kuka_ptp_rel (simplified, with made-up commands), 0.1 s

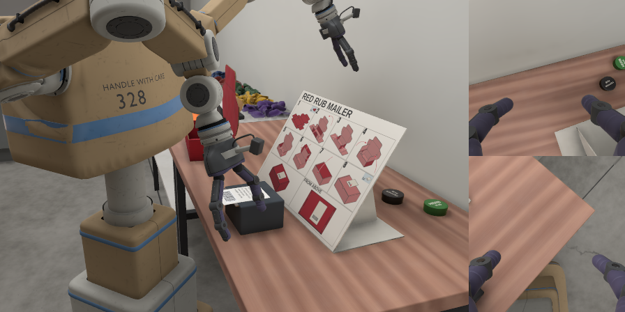R joints 115 6 -113 118 -71 -8 -63, 389 -117 136, 37 -4 -93, -12 -99 0, 105, tips 0 -61 146, 0 60 147. L joints 164 56 -148 100 -78 9 -121, 424 537 335, 43 25 -87, 50 -86 0, 78, tips 0 48 146, 0 -47 147. Torso joints 539. Base. Camera 667 -711 502, -42 84 -35, 89 45 0

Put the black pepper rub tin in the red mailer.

R: PTP_REL {A1 -0.03, A2 0.04, A3 -0.03, A4 -0.09, A5 0.04, A6 0.00, A7 -0.13}
R: GRIP(104.8)
L: PTP_REL {A1 -0.12, A2 -0.09, A3 0.02, A4 -0.09, A5 0.07, A6 0.03, A7 0.01}
L: GRIP(78.4)
SET_base({forward 18.3, left -22.4, turn_left -0.93})
